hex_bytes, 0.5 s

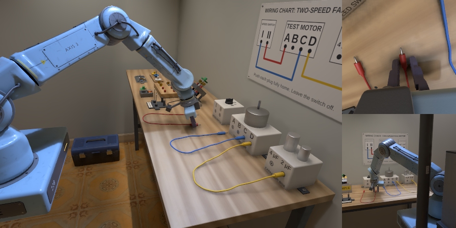R 115 424 816, 32 95 -1, -3 0 -100, 21. Camera 439, 2 43 90, 100 -3 0

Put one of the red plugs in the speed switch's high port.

7FF7FF80A800800800FC2
